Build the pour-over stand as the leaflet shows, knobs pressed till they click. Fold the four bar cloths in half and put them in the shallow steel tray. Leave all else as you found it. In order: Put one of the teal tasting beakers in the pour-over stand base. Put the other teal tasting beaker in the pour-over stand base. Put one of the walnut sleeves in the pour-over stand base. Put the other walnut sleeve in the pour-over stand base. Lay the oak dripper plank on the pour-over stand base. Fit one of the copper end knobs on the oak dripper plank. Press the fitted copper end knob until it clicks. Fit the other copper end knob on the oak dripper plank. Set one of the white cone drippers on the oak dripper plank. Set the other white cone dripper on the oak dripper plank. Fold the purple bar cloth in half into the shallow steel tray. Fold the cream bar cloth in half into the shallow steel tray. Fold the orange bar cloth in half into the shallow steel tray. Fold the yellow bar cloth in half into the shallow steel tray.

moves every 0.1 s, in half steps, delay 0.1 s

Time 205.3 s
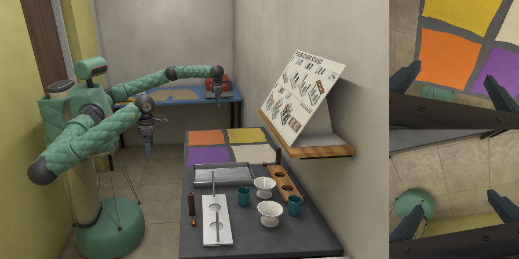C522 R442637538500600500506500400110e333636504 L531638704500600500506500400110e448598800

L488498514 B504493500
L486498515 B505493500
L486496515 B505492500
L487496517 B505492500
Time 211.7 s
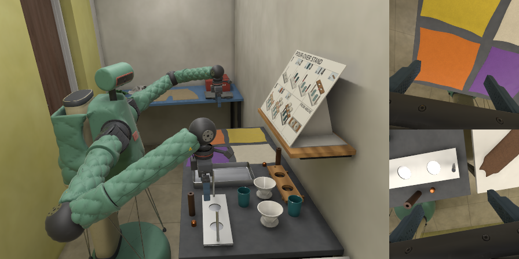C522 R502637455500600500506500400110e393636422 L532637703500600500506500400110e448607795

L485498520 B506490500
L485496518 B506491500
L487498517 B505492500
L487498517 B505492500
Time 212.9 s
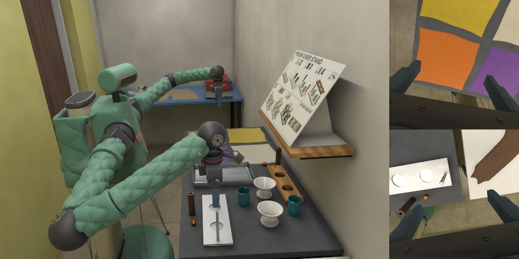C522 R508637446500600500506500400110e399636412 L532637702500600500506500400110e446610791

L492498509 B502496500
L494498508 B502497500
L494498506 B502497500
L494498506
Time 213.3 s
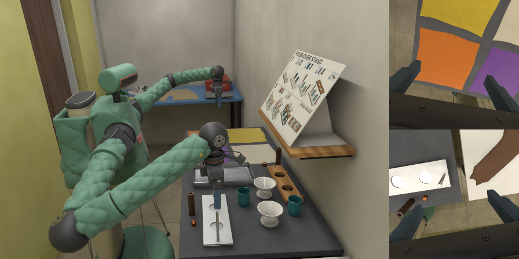C522 R509637445500600500506500400110e400636411 L532637702500600500506500400110e445611790

B501498500
L495498504
hold
L497498503
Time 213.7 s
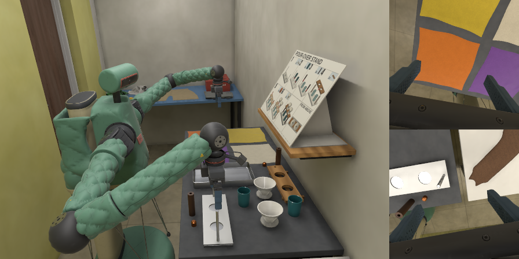C522 R510637444500600500506500400110e401636410 L532637702500600500506500400110e445611790

hold
hold
hold
R501498510500502500500
R507500521500504500500
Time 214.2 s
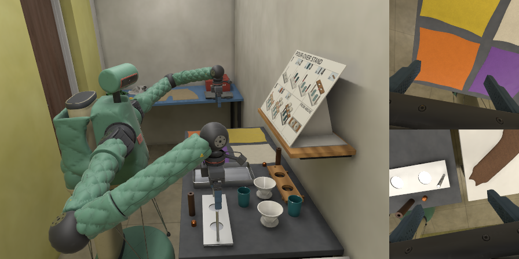C522 R510637444500600500506500400110e401636410 L532637702500600500506500400110e445611790

R517502539500506500500e532490502
R525506557500508500495e543486503
R532506572500510500500e554478503 Le508500497
R535508581500514500493
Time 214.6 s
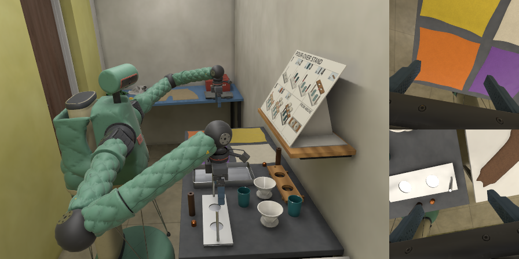C522 R514639453499600500501500400109e406635410 L532637702500600500506500400110e445611790

R536508585499514498500
R537512587500514500497
R538510584500514500500
R538510582500514500500
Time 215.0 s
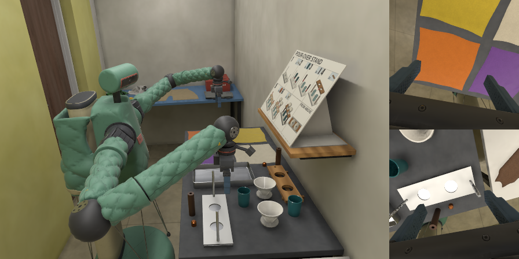C522 R522641470499600500491500400100e417628411 L532637702500600500506500400110e445611790

R538510582501514497500e563436517
R538510582501514497495
R536514585501514497500
R536524583500514500497
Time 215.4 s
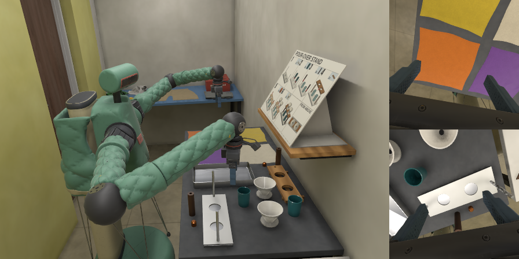C522 R531644487500600500481500402095e428616414 L532637702500600500506500400110e445611790

R533536573500514500500
R531550568500512500496
R526562559502512499500
R525566555501512497500e556462528
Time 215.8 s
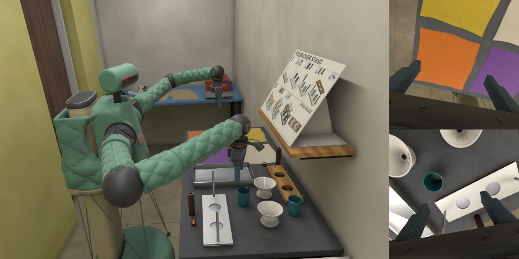C522 R538654502499600499472499404088e441606419 L532638703500600500506500400110e445611790

R519560546501510497500
R516552541499508498497
R511536528500506500500
R508520518e528482516
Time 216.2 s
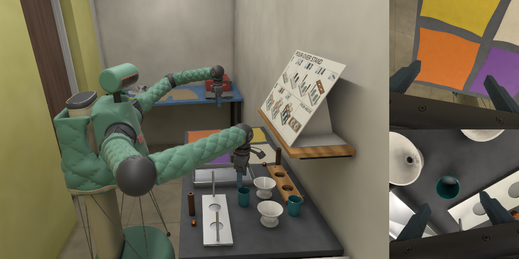C522 R542666511500600499465499406085e450600424 L532638703500600500506500400110e445611790

R503508508e516482511
Re511490507
hold
hold
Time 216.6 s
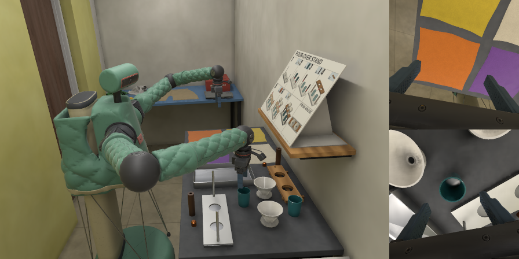C522 R543668513500600500464500407085e452598425 L532637703500600500506500400110e445611790

hold
hold
R496496501
R496494501
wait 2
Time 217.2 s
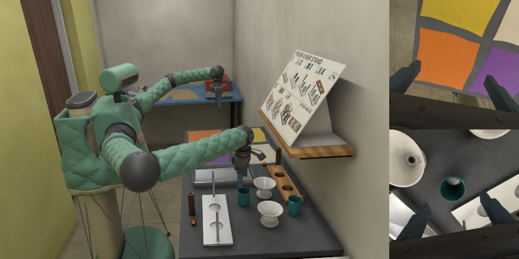C522 R543668513500600500464500407085e452598425 L532638703500600500506500400110e445611790

hold
R498502501
R498510501500500500497
R500524500
R502536499
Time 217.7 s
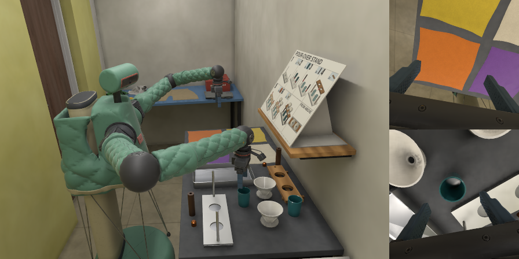C522 R543669513500600500464500407085e453598425 L532637703500600500506500400110e445611790

R502546499e520496510
R502550499502500499497e521486514
R503546501
R501542502
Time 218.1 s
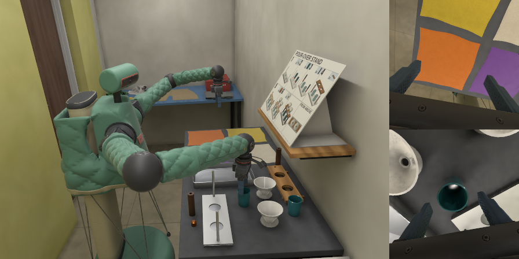C522 R544679513500600500464500407079e454598426 L532638703500600500506500400110e445611790

R500530500
R500516500
hold
R498500501
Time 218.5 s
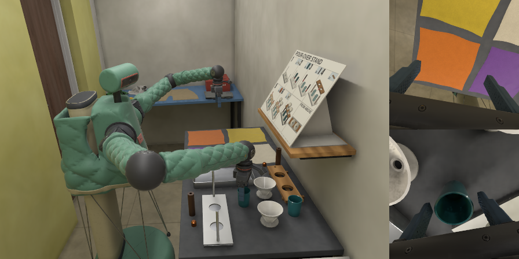C522 R544686513500600500464500407079e456598427 L532638703500600500506500400110e445611790

hold
hold
R497496499500500500495
hold
hold
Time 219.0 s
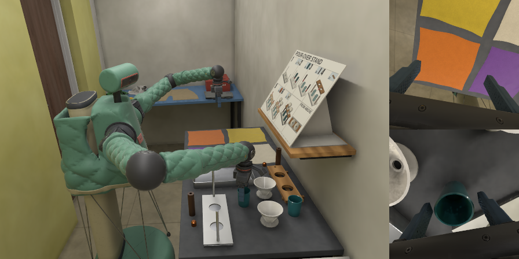C522 R544686513500600500464500407077e456598427 L532637703500600500506500400110e445611790

R498498501500500500495
hold
R498498501499500498495
hold
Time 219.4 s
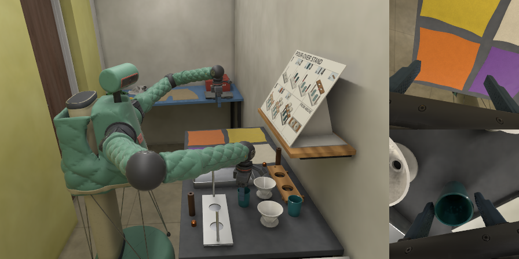C522 R544686513500600500464500407069e456598427 L532637703500600500506500400110e445611790

R498496501500500500495
R498496501
R498496501500500500495
hold
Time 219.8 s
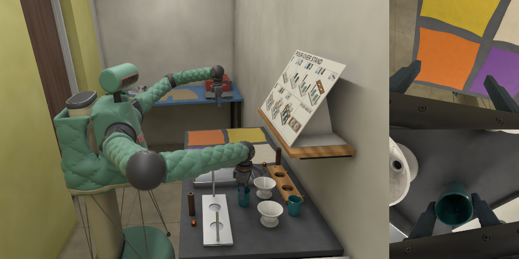C522 R544686513500600500464500407059e456598427 L532637703500600500506500400110e445611790

R497498499500500500495
hold
hold
hold
R498498501
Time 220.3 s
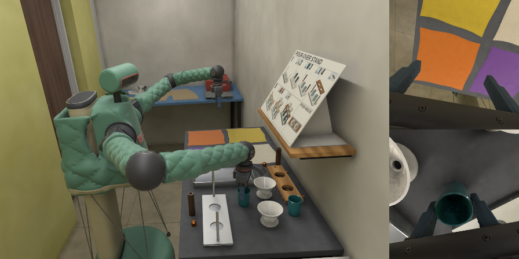C522 R544686513500600500464500407056e456598427 L532637703500600500506500400110e445611790

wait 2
R496490499
R496480499
R493462498
R491446497
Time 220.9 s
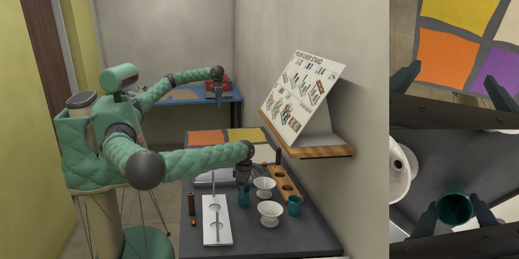C522 R544684513500600500464500407056e456598427 L532638703500600500506500400110e445611790

R477438495
R463442491e473504488
R445460487e461522479
R433482482e456534476
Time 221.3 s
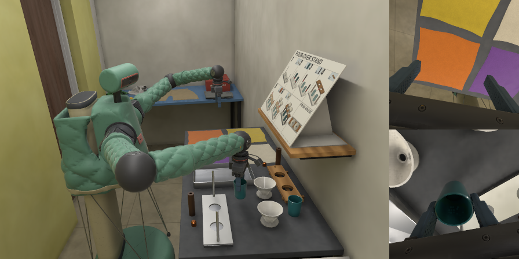C522 R539673511500600500464500407056e450597424 L532638703500600500506500400110e445611790

R427494482e451540474
R424498481
R427496482
R425498483
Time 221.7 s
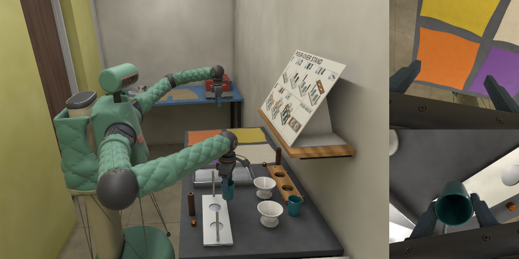C522 R524672507500600500464501407056e437607418 L532637702500600500506500400110e445611790

R432502485
R446506488
R468510494
R487512498
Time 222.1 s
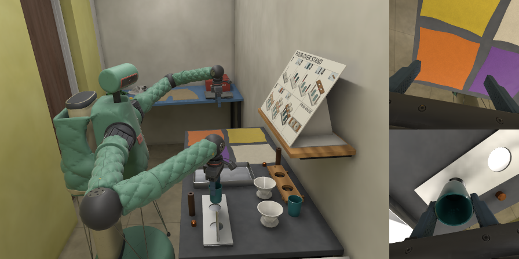C522 R512673504500600500464501407056e425619413 L531637702500600500506500400110e445611790

R498508501
hold
hold
hold
hold
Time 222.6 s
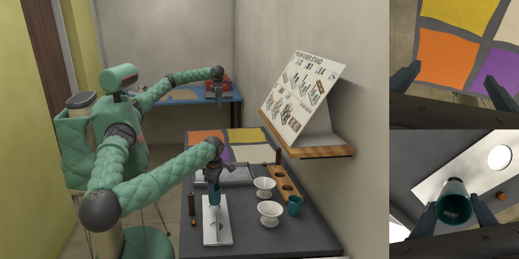C522 R511675504500600500464500407056e424621413 L532638702500600500506500400110e445611790

R498498501
R498502501
R498508501
R498512501
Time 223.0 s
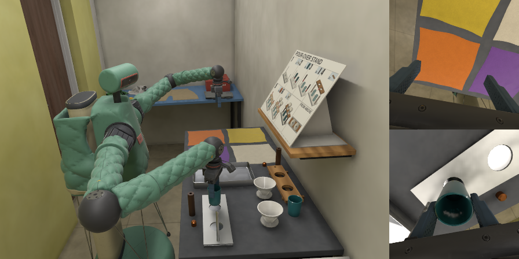C522 R511675504500600500464500407056e424621413 L532637702500600500506500400110e445611790

R496516501
R496518501
R496516501
R498514501
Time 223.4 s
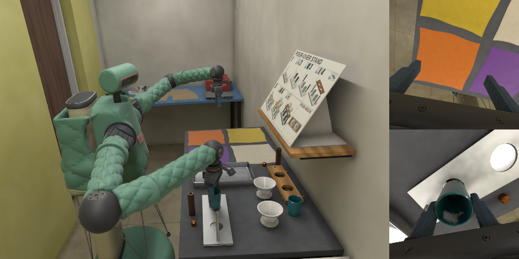C522 R511680504500600500464500407056e424622413 L532637702500600500506500400110e445611790

R498510501
R498504501
hold
hold
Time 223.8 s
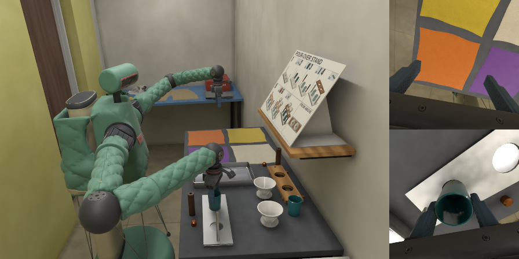C522 R511682504500600500464500407056e424622413 L532637702500600500506500400110e445611790

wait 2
R498498501
R498500501
R498502501
hold
R498500501
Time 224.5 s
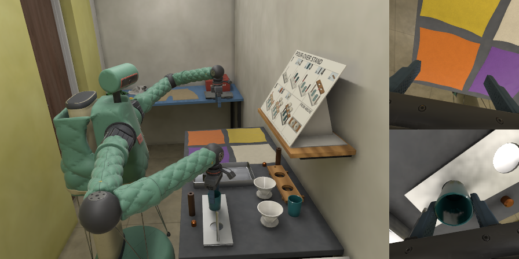C522 R511683504500600500464500407056e424622413 L532637702500600500506500400110e445611790

hold
hold
R496496501500500500522
hold
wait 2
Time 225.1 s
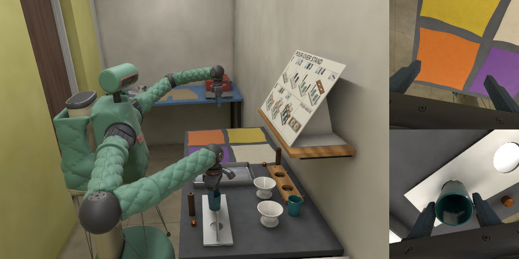C522 R511683504500600500464500407073e424622413 L532637702500600500506500400110e445611790

R498498501
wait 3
R498486501
R500474500
R502452499
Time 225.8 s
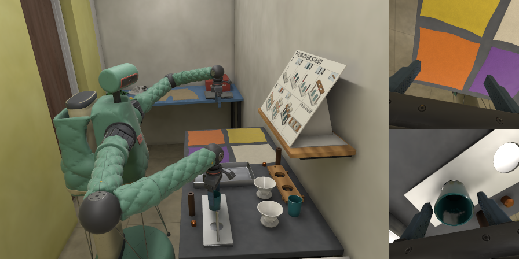C522 R511682504500600500464500407078e424622413 L532637702500600500506500400110e445611790

R506438500499500498500
R535440499495500491500e528460508
R565452498493498485503e545448515
R587472496492496482500
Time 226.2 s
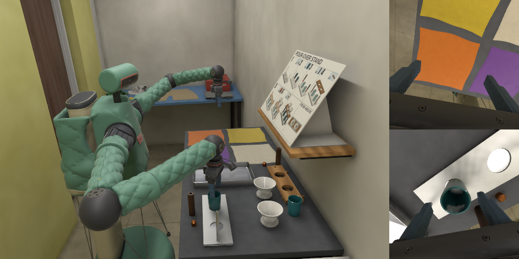C522 R514672504503600499464500407078e425619413 L531637702500600500506500400110e445611790

R599484495492494477504
R601492494492494475500
R601492494492494475500e557450525
R599494495492496475500e557458525
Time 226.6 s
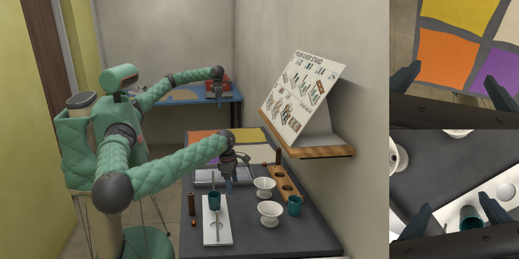C522 R534668503517598494467500405082e435608417 L532638702500600500506500400110e445611790

R599498493492496475500e554466524
R601502492492496475500
R601502492494496475500
R598502491494496477500
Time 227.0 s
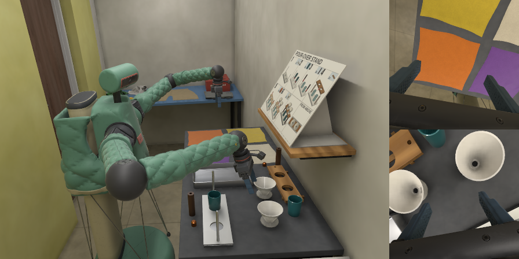C522 R555668501533594489470500405082e445601422 L532637702500600500506500400110e445611790

R597506487494498481500e558480529
R595512481496498489500
R589516477498500494500
R581514477
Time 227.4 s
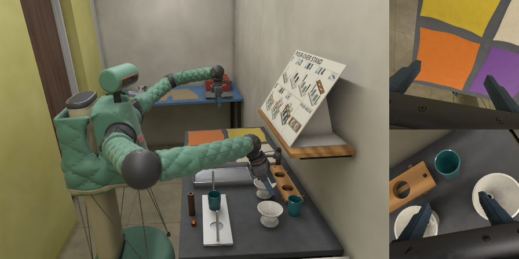C522 R575670499544589487472500404082e455596427 L532637703500600500506500400110e445611790

R568514482e554480535
R548510486e542474532
R527504491e532476527
R511498494e520486516
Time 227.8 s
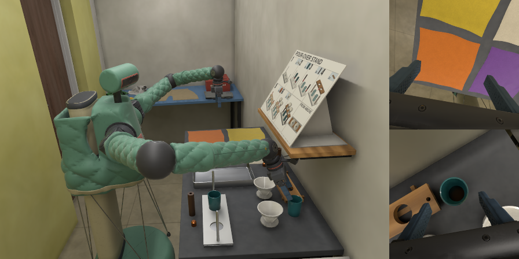C522 R590674495545589487472500404082e464592433 L532638703500600500506500400110e445611790

Re516498510
hold
hold
R502504499
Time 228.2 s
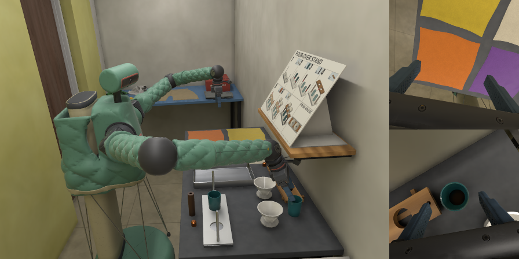C522 R592674494545588487472500404082e465590434 L532637703500600500506500400110e445611790

R504510499500500500497
R509522497
R515534495
R519542494e538496525
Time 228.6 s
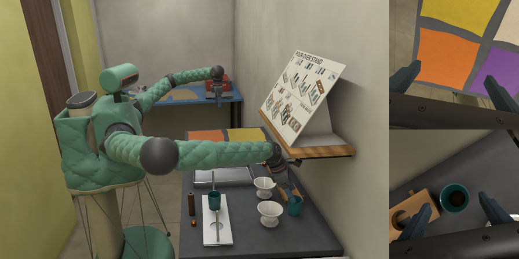C522 R593676494545588487472500404079e466591435 L532637703500600500506500400110e445611790

R517538494e538480532
R511526496e533482529
R506514498
R502506499
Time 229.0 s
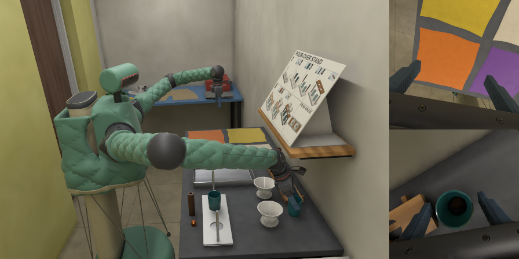C522 R597685493545588487472500404079e471589439 L532638703500600500506500400110e445611790

hold
hold
hold
R498496501500500500495
hold
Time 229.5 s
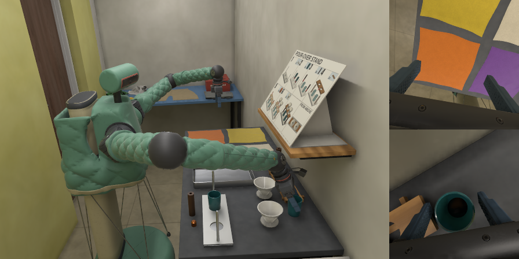C522 R598686493545588487472500404079e472589439 L532637703500600500506500400110e445611790

hold
R497496499500500500495
hold
R498498501499500498495
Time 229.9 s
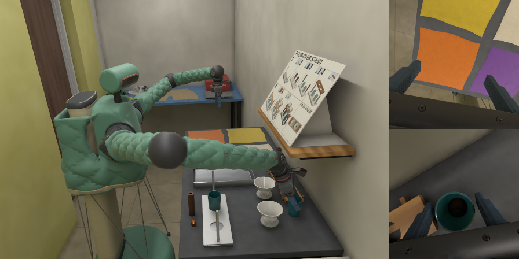C522 R598686493545588487472500404070e472589439 L532637703500600500506500400110e445611790

R496498501
R496498501500500500495
hold
R498496501500500500495
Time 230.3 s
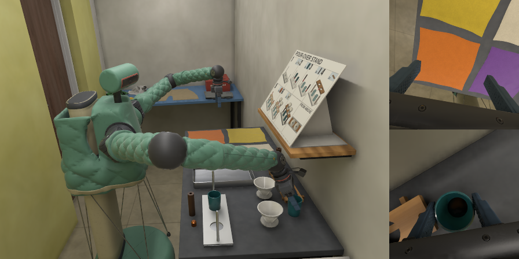C522 R598686493545588487472500404060e472589439 L532637703500600500506500400110e445611790

hold
R497496499500500500495
hold
hold
R498496501
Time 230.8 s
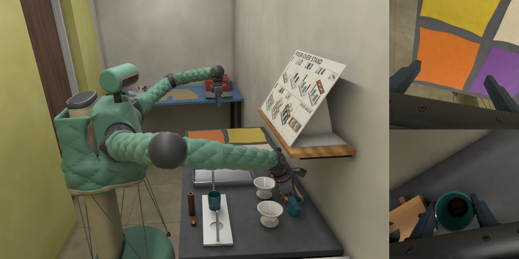C522 R598686493545588487472500404056e472589439 L532637703500600500506500400110e445611790

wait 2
R496488501
R492476503
R487458504
R479444507
R462438513
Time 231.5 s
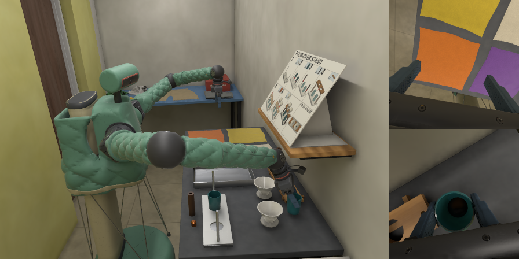C522 R597682493545588487472500404056e470587438 L532638703500600500506500400110e445611790

R447442519
R434450524
R428458524e467500482
R423462521
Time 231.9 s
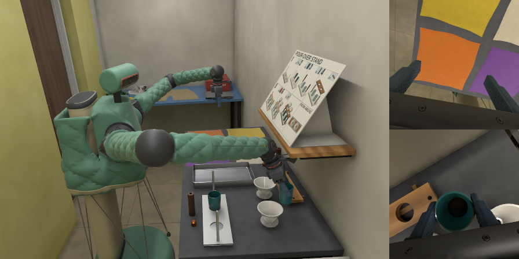C522 R587671497545588487472500404056e462584435 L532637703500600500506500400110e445611790

R422468517
R420474505
R417484492
R416492481
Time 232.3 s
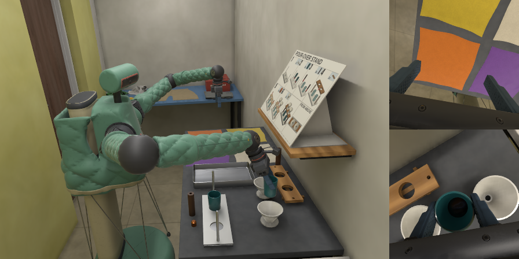C522 R571665500545588486472500404056e451587428 L532637703500600500506500400110e445611790

R417496477e440560459
R417498473
R420502469
R423502464
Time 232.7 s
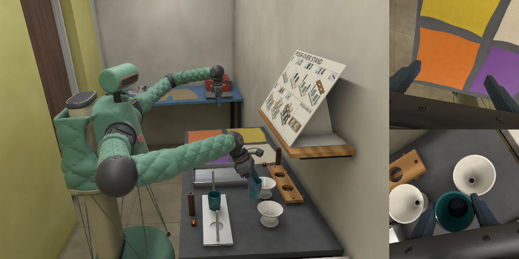C522 R554664495545588487472500404056e435600419 L532637703500600500506500400110e445611790

R424504460
R424506456
R428508454
R429508452
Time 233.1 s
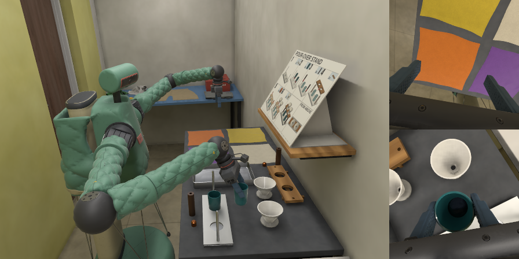C522 R538665487545588487472500404056e419626411 L532637702500600500506500400110e445611790

R427508452e433652507
R428510454e434634518
R429516458e436616523
R443526473e446586522
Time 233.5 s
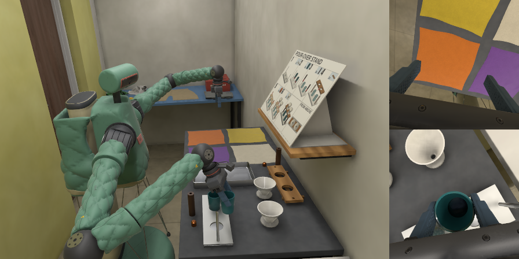C522 R524668477545588487472500404056e404661413 L532637702500600500506500400110e445611790

R459540484e458558518
R475534494
R485522499
R492508501
